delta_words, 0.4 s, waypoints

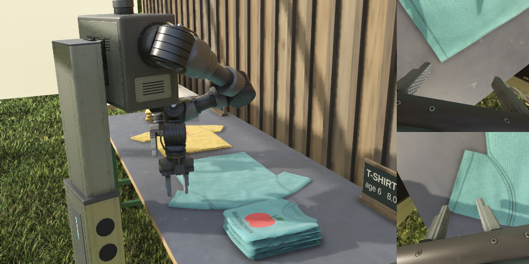R -93 628 1367, 0 100 0, 95 0 33, 48. L -172 608 1708, 4 93 -36, -37 -32 -87, 110. Base. Camera 673, -1 29 96, 100 3 0

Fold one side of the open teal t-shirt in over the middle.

R right 0 L right 26 up 3 near 18 tipaway 9 cw 26 tipright 5 B500500500
